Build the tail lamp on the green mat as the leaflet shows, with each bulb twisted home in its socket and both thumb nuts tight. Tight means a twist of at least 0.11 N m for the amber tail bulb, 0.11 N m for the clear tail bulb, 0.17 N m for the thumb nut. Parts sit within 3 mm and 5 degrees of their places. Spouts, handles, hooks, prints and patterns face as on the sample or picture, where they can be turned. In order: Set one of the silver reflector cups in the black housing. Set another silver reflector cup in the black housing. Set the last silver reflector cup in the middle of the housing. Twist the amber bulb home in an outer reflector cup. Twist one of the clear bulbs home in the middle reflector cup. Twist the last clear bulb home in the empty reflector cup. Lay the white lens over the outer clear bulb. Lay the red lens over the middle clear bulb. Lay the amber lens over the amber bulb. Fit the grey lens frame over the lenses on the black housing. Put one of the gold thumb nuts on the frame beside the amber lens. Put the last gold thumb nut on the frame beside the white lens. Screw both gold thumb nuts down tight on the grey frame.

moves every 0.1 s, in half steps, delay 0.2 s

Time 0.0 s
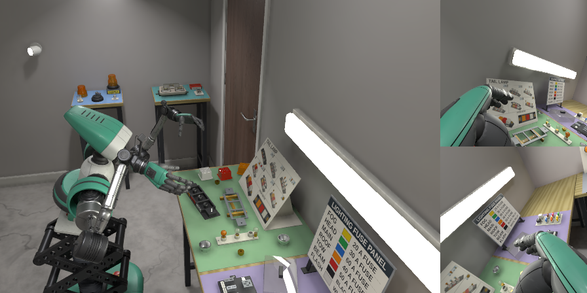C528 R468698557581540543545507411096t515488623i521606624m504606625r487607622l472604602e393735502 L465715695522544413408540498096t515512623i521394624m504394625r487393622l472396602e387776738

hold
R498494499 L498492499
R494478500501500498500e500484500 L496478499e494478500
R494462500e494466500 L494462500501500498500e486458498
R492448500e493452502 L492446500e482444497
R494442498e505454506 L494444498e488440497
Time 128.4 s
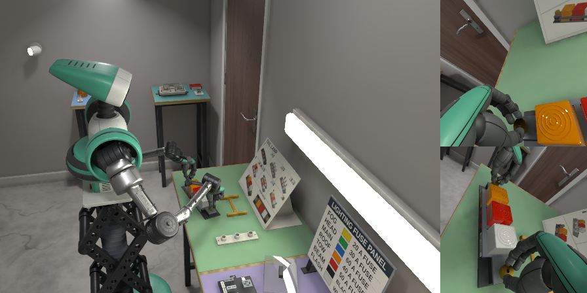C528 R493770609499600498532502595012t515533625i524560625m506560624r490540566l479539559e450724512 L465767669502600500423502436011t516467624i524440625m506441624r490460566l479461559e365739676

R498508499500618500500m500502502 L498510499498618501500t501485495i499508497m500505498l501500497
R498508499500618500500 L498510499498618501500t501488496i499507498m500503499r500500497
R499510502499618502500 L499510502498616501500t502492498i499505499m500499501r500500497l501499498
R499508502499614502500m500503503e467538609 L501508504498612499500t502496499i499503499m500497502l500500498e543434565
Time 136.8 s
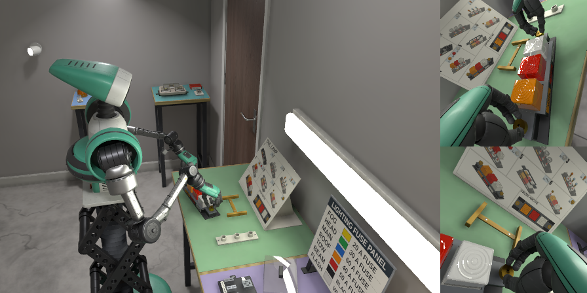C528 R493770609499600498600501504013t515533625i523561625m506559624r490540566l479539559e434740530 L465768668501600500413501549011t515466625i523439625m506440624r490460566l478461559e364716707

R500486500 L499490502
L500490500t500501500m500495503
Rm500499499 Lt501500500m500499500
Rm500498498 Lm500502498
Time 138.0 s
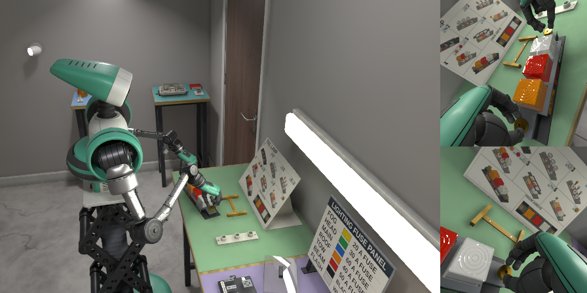C528 R493769608499600497590502543013t515533625i523560625m506561625r490540566l479539559e438736523 L465766668501600500401501511013t515467624i523439625m506439626r490460566l478461559e360722700

R502500501501384502500 L502500501502382501500
R504498499504386501500 L502500499502384501500
R504498499504386501500 L501500498502384501500
R502500499504396501500e549476531 L501500496501396502500
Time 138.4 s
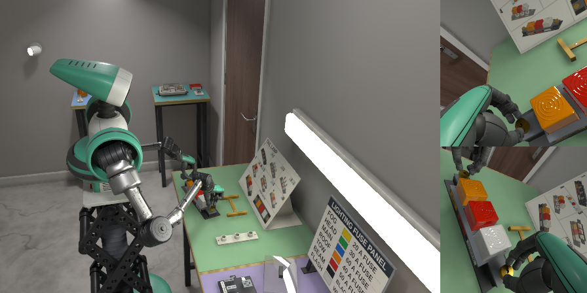C528 R493769608499600497529504596013t515533625i523560625m506561625r490540566l479539559e450725513 L465766669502600499426501433013t515467624i523439625m506439626r490460566l478461559e365739676

R501508502501436502500 L501510496501436502500
R501518502501486502500 L501520498501486502500
R498514501500546500500 L499516502502546501500
R497508497498592499500 L496512499500592500500
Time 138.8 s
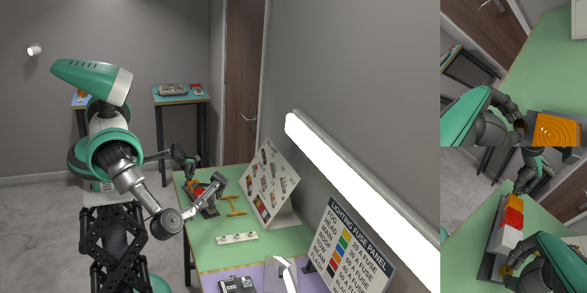C528 R494771609499600498482502598012t515533625i523560625m506559624r490540566l479539559e456722517 L466767669502600500464501407012t515467624i523439625m506440624r490460566l478461559e374744662

R498508499500612500500m500502502 L496510499499612502500e428454614
R500508500500616500500i500501501 L498510499499616502500e441436628
R500508500500616500500e433560534 L498510501499618502500m501497503
R500508500499616502500m500502502e434564562 L498510501499618502500t498500500
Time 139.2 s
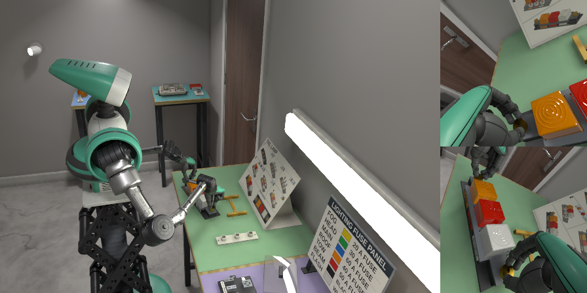C528 R493771609499600498551502586012t515533625i523560625m506560624r490540566l479539559e446727513 L465768669502600500411502454012t516467624i523439625m506441624r490460566l478461559e362735683

R500508500499618502500i501501500e441560585 L498512501499618502500
R500508500498618499500i501502500m500503502e453550601 L498512501498616501500t497500500m500496503
R500508500498614499500e464536608 L499510504498610501500
R500508500500604500500i500501500m501504503e474522607 L499508504498600501500m500495504e547470531
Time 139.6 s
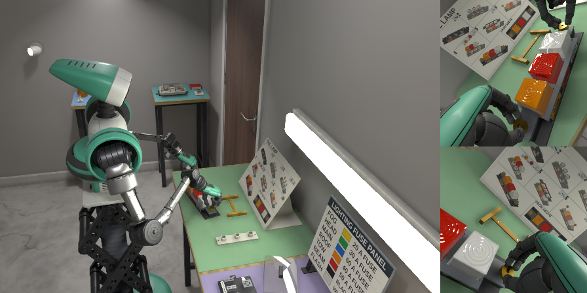C528 R493771609499600498598501520012t515533625i524561625m506559624r490540566l479539559e434739529 L465768668501600501407501536012t515467624i523439625m506441624r490460566l478461559e363716707

R500498500499568502500i500499500 L501500504498568499500
R500488500499524502500 L499490502498524499500t500500501m501493504
R501488498500468500500m500504502 L500490500500468500500t501500500e478500496
R501492498500420500500m500500499 L500494494499422502500m500496501e451540462
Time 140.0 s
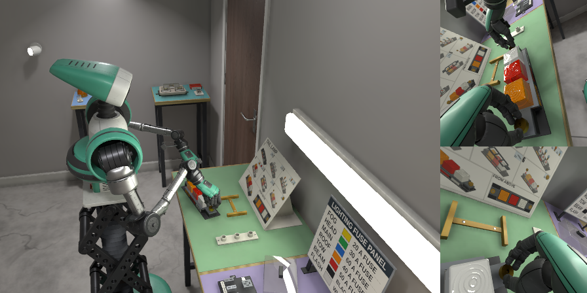C528 R493770609498600498596501472014t515533625i524561626m507561626r490540566l479539559e431742543 L465768669502600500433501574012t513467624i523439625m506441626r490460566l478461559e370712711

R499498496500394500500m499498499 L496498493499396502500t501500500m500502498e444572429
R499498496502386501500m500498499 L497500497500384500500t501500500m499504497
R501496498502386501500m500499499 L502498501502382499500e476590393
R502498501502386501500m500499499 L504498501502384501500
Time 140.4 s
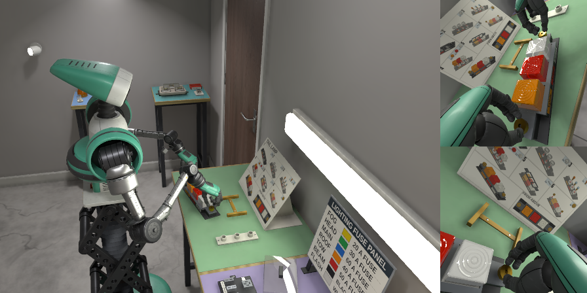C528 R493769608498600497593503538013t515533625i524561626m506562626r490540566l479539559e436737525 L464767668501600499401501517014t515467624i523439625m507438626r490460566l478461559e360723700

R504500501502384501500 L502500501502384501500
R502498499504384501500 L502498501502384501500
R502496499503386503500 L501498498502384501500
R502496501503390503500 L501500496501388502500e582536401
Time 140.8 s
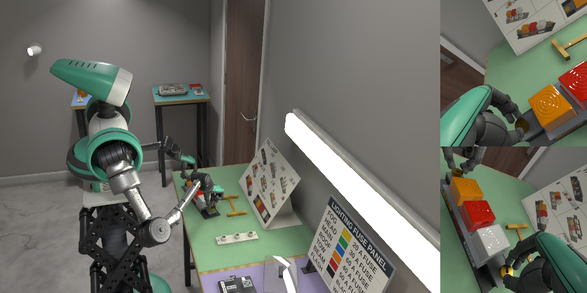C528 R493769609499600496544504590013t515533625i524561626m506561625r490540566l479539559e445729514 L465766669502600499415501447013t515467624i523439625m506439625r490460566l478461559e361736681

R503506503504422501500 L501508496501422502500
R501518502502468501500 L501518498
R498516501500530500500 L498518499502530501500
R496510499498582499500e455522470 L496512499499582502500
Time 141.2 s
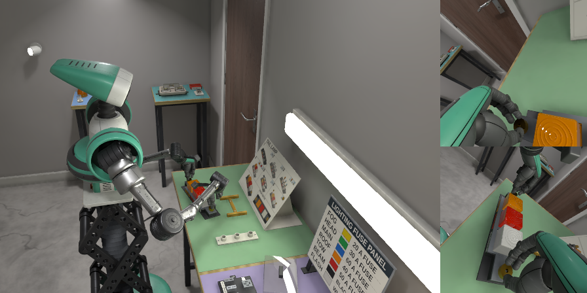C528 R494770608499600498481502598013t515533625i524561626m506561625r490540566l479539559e456721516 L466767669502600500465501406012t515467624i523439625m506439625r490460566l478461559e374744661

R497508497499608502500i500501500m500502501e441534474 L496512499499610502500m501499502
R498508499499614502500m500502502e437544496 L498512499499616502500m501498502
R500510500500616500500i499501500 L498512499499616502500
R500508500500618500500 L498512499499618502500t498500500m500498503
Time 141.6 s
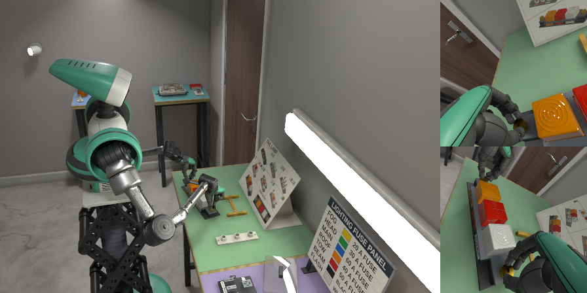C528 R493771608499600498546502589013t515533625i524560625m506561624r490540566l479539559e446727513 L465768669502600500414502448012t516467624i523439625m506440624r490460566l478461559e362737679

R500508500500618500500 L498512499498618501500t498500500
R500508500499618502500 L498512501498616501500m500497503
R500508500499616502500i501500500 L497512503498614501500t498500500e539424578
R500508500498612501500m500503503 L498510506500610500500m501496503e550458544
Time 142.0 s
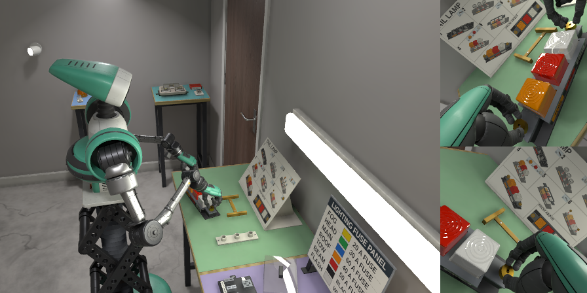C528 R493771609499600498597501526013t515533625i523561625m506559624r490540566l479539559e434739527 L465768668501600500404501529012t515467624i523439625m506441624r490460566l478461559e362719704

R499500502498582501500 L499502504498580499500e540482520
R498490501m501504503 L499492502m501495504
R501488498500478500500m501504502 L498490499499478502500t501500500e485498500
R501490496501428498500m500502500e519488422 L499492496500428500500m500496502e455522476
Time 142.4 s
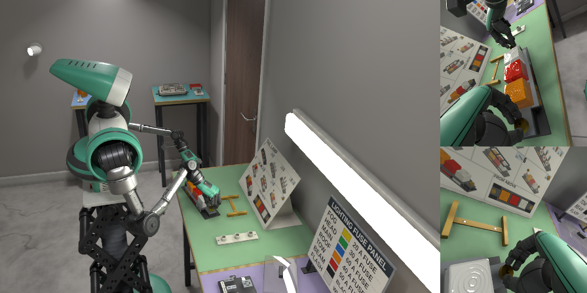C528 R493770609498600498596501472013t515533625i524561625m506560626r490540566l479539559e430742543 L465768669502600500433501574012t514467624i523439625m507441625r490460566l478461559e369713710

R499496496500398500500m500499499e528476393 L498496493500398500500m499501498e446548451
R499498498502388501500m500498498 L499498496500388500500m499503498
R501498498502386501500m500498499 L501498498500384500500m500502498e475586403
R502496501502384501500 L502498501502384501500m500501499
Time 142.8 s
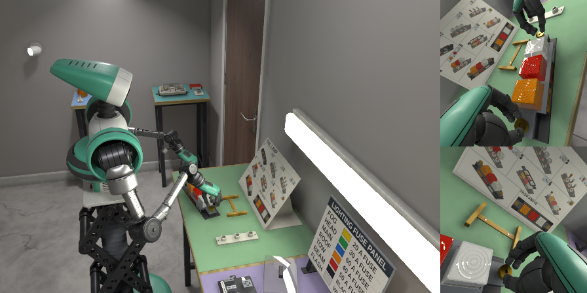C528 R493769609499600496597502524014t515533625i524561625m507562626r490540566l479539559e434740532 L465767669501600499405501531013t515467624i523439625m506437627r490460566l478461559e362717705

R504498501502384501500 L503498503502384501500
R504498499503386503500 L504498501502384501500
R503498497503388503500 L501500498502384501500
R502496499503386503500 L501500496503386503500
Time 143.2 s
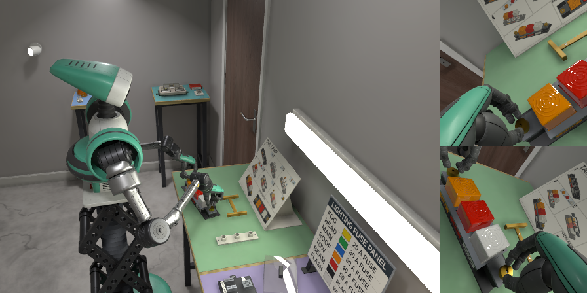C528 R493770609500600496547504588013t515533625i524561625m507561625r490540566l479539559e444730515 L465766669502600499413501450012t515467624i523439625m506439625r490460566l478461559e361735684

R502502501504414501500 L501506496503414503500
R501514502504458501500 L501516496502458501500
R499518502500518500500 L498518499502518501500
R498510501498572499500e459520475 L498512499499574502500e445480571
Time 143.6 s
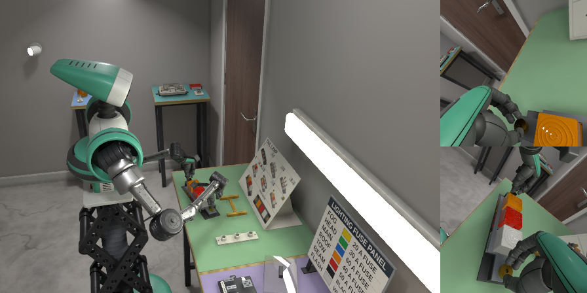C528 R494770608499600498481502598013t515533625i524561625m507561625r490540566l479539559e456721516 L466767669502600500465501406012t515467624i523439625m506439625r490460566l478461559e374744661

R498508499498604501500 L496512499499606502500e428464608
R498508499499616502500m500502502 L498512499499616502500m500498502e432446622
R500508500500618500500 L498512499499618502500e448430626
R500508500500618500500m500502502 L498512499499618502500t498501500
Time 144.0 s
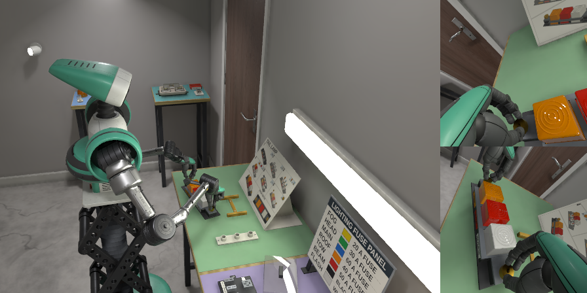C528 R493771608499600498532503595012t515533625i524560625m506560624r490540566l479539559e450725513 L465768669503600500423502436011t517466624i523439625m506440624r490460566l478461559e366741672

R500508500500618500500m500503502 L498512499499618502500
R500508500499618502500 L498512501499618502500t498501501m501497503
R500508500499614502500m500504502 L497510503498614501500t498501501
R500508500500610500500m500504503 L498510506498608501500e548450550
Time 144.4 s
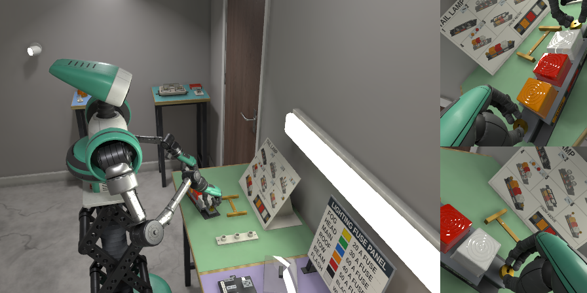C528 R493771609499600498592501539012t515533625i524561625m506559624r490540566l479539559e438736521 L465768668502600501401502515012t516467624i523439625m506441624r490460566l478461559e360725698

R500502500498590499500m500505503 L499506504498586499500t498501500e542482521
R500492500498550501500 L499496502498548499500m500496503
R500488500m500505503 L499490502
R502488499 Lt501500500m500496502
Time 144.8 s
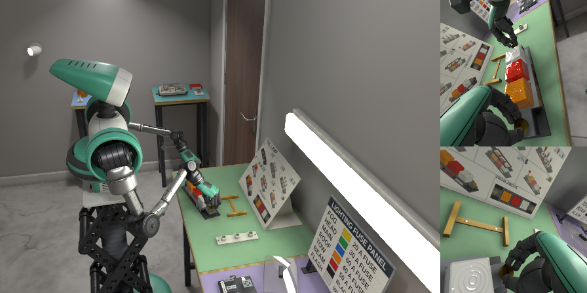C528 R493770609499600498596501473013t515533625i524561625m506560625r490540566l479539559e431742542 L465768669502600500432501573012t514467625i523439625m507440625r490460566l478461559e369713710

R501494498m500498499 L499494498m500499500
Rm500497498 Lm500502499
Lm500503498
R500500500500480500500 L502500501500480500500
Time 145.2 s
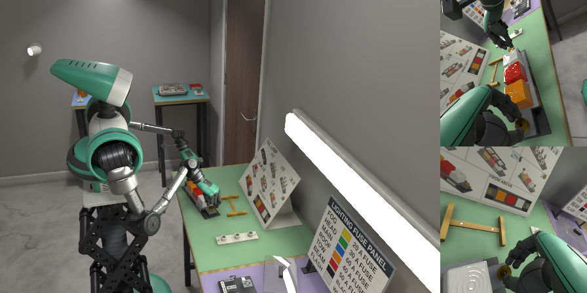C528 R493769609498600498595501470014t515533625i524561625m506563627r490540566l479539559e431742545 L465767669501600500434501575014t515468625i523439625m507437627r490460566l478461559e370712711

R500500500500438500500 L501500498500440500500e464516481
R501500498500404500500 L497500497501406502500e447540459
R499498496502390501500 L497500495502390501500
R499498498502386501500 L501498498502384499500e468584411
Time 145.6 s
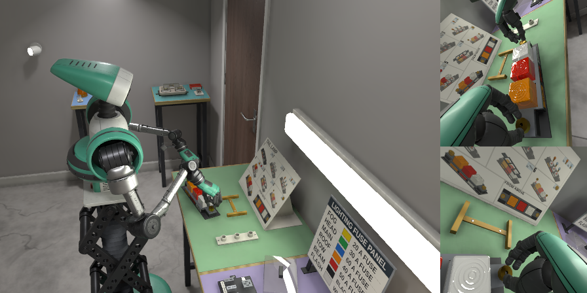C528 R493769609498600497600502498013t515533625i524561625m506561626r490540566l479539559e432742539 L465767669501600500416501554013t515467625i523439625m507439625r490460566l478461559e367713710

R501498498502384501500 L502498501501384498500
R502498501502384501500 L502500501500382500500
R504498499504386501500 L502500501502384501500
R504498499503386503500 L502498499502384501500
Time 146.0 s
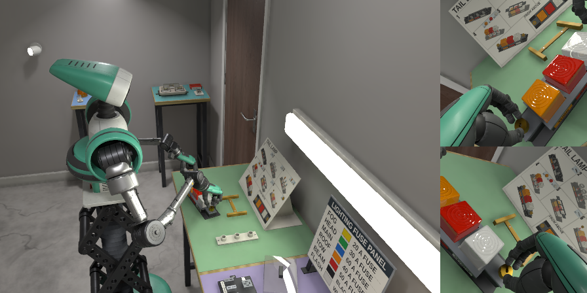C528 R493769608499600496569503572013t515533625i524561625m506561626r490540566l479539559e439734519 L465766669502600499403501476013t515467625i523439625m507439625r490460566l478461559e359728693

R504498499501386502500 L501498498501384502500
R502500501504402501500 L501502496501402502500
R501510502504444501500 L501514496501444502500
R499518502501498502500 L499520498502498501500
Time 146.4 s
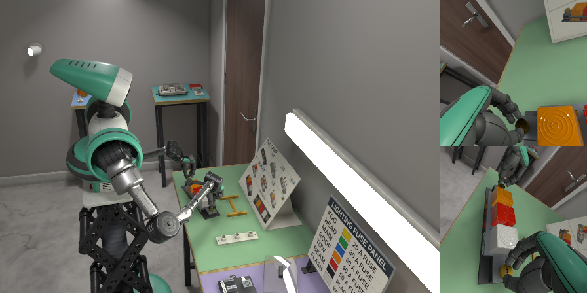C528 R493770608500600497488503599013t515533625i524561625m506561626r490540566l479539559e455722516 L465766669503600499459500409013t515467625i523439625m507439625r490460566l478461559e373744663

R498512501499558502500 L498514501502558501500e455484560
R499510498498598499500e446526469 L496512499499598502500m500498502e432466601
R499508498498614499500e436540483 L496510499499614502500m500497502e429450619
R498508499499616502500e435550510 L498510499499618502500e442434625
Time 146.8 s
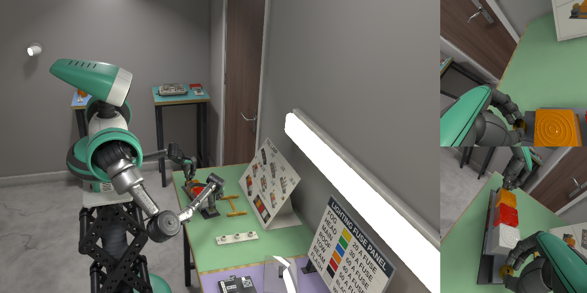C528 R494771609500600498516502599013t515533625i524561625m506560624r490540566l479539559e451724514 L466768669503600500435502424012t516467625i523439625m506442624r490460566l478461559e367741672

R498508499499616502500 L498510501499618502500m500496503e462418628
R498508499500618500500m501501502 L498510501499616502500e486404625
R500508500500618500500 L498510501498616501500t498500500m500495504e512398614
R500508500499616502500 L497510503498616501500e531410591
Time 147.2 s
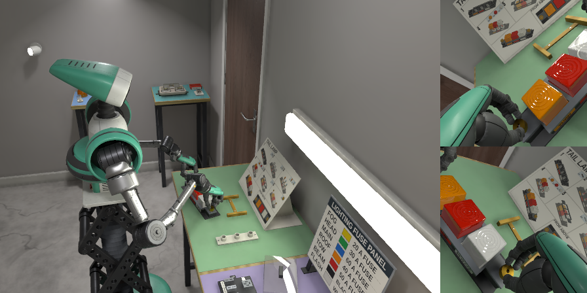C528 R493771609499600498584502555013t515533625i524561625m506560624r490540566l479539559e438735520 L465768668502600501400502498011t516467625i523439625m506442624r490460566l478461559e360725697

R500508500498612501500m500502502 L499510504498610499500t498500499m501494504e543440559
R500506500498600501500 L501508504498596499500m501493504
R498496499498562499500m499503502 L501498504498560499500m501492504
R498488499500514500500 L499488502498514501500m501491504
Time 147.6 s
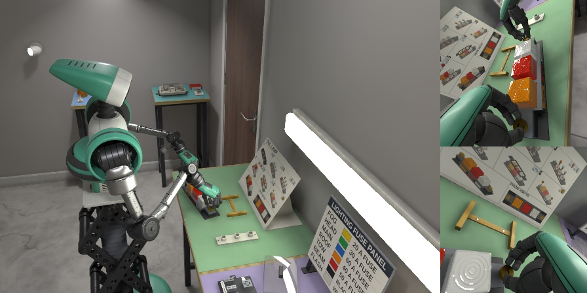C528 R493771609499600498599501488013t515533625i524561625m507560625r490540566l479539559e431742536 L465768669502600501422501562011t515467624i523439625m506442624r490460566l478461559e366713710

R501488498500458500500 L499490496499458502500t500500501e474506490
R501494496500414500500m500499500 L500494494500414500500t501500501m500497501e447548453
R499498496500392500500m500499499 L498498493500392500500m499503498e442578422
R499498498502386501500 L498500499500386500500m499505498
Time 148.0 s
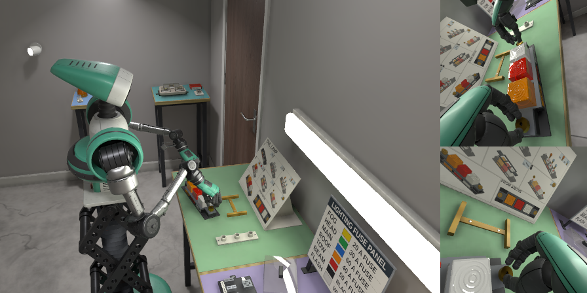C528 R493769609499600497600501492014t515533625i524561625m506562626r490540566l479539559e431742541 L465767669501600500419500559015t514467624i523439626m507434628r490460566l478461559e368712711

R502496499502386501500 L502498501502384501500m500504498
R504498501502386501500 L502500501502382501500e506590375
R502500499501386502500 L502500501502382501500
R502498499503386503500 L502498499502384501500
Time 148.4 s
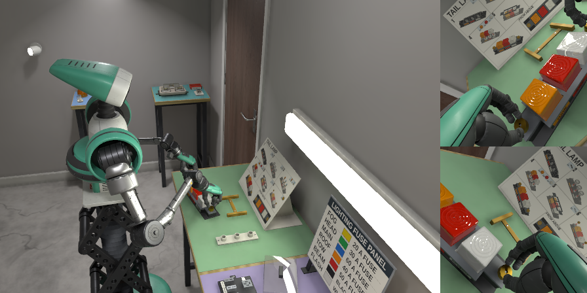C528 R493770609499600496566503575013t515533625i524561625m506561625r490540566l479539559e441732517 L465767669501600499404501471013t515467625i523439626m506439625r490460566l478461559e360733686

R502496499504386501500 L501498498504386501500
R504498501504392501500 L501500496501392502500e579532411
R504508501502430501500 L501510496501430502500
R501518502501480502500 L500518500501480502500
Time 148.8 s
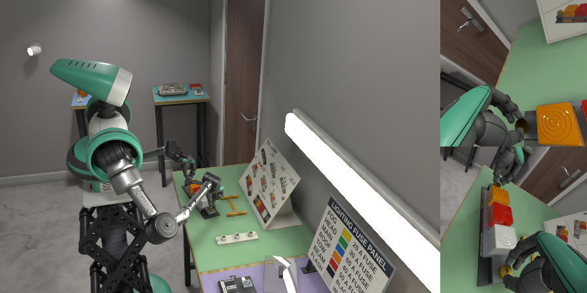C528 R493769608500600497501503600013t515533625i524561625m506561625r490540566l479539559e452724514 L465766669502600499448501415013t515467625i523439626m507439625r490460566l478461559e368742667

R498516501499542502500e473516486 L498516501502542501500e463492527
R497510497498590499500e451524469 L496512499500590500500
R499508498498612499500e440534476 L496512499499612502500
R501508498500616500500e435544501 L498510499499618502500
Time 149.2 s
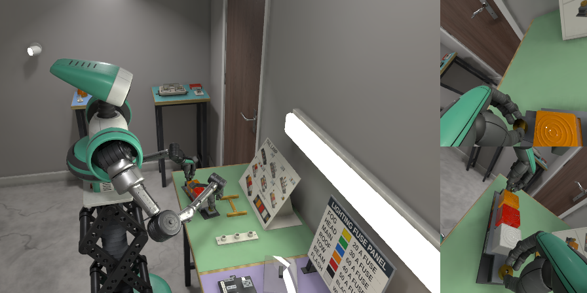C528 R493771609499600498501502600013t514533625i524560625m506560624r490540566l479539559e454723516 L466768669503600500448502415012t516467625i523439626m506441624r490460566l478461559e372744663

R504510499500616500500 L500510500499618502500t497501500m500497503
R504510499500618500500m500500502 L500510500499618502500
R503508497498620499500 L498510499499618502500t496501500m500495504
R504510495498618501500 L498510501498616501500
